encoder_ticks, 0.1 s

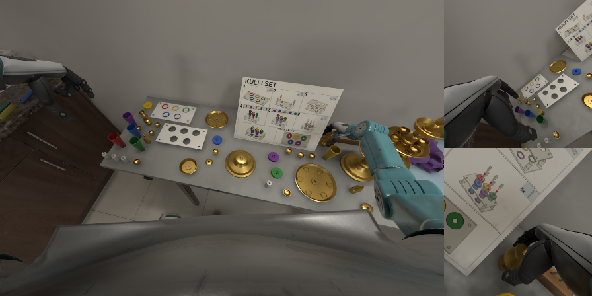R joints 25 38 0 51 42 -44 -12, 501 -558 48, 0 -1 -100, 97 -25 0, 50, tips 15 12 125, 24 77 126, 6 76 125. L joints 32 61 1 125 68 -97 23, 410 351 394, 0 0 -100, -98 20 0, 50, tips 15 -2 125, 15 -91 126, 6 -43 74. Torso joints 441. Base. Head -3 59. Camera 99 -3 662, 52 -3 -85, -5 -100 0
2329,2479,2047,2634,2528,1547,1912,50,15,12,125,24,77,126,6,76,125,2415,2746,2055,3473,2827,942,2306,50,15,-2,125,15,-91,126,6,-43,74,441,0,0,2048,2016,2715

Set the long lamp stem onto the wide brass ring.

2328,2479,2048,2635,2528,1546,1913,41,15,16,125,24,71,126,6,71,125,2414,2746,2056,3474,2827,942,2306,50,15,-3,125,15,-91,126,6,-43,74,441,0,0,2048,2016,2715
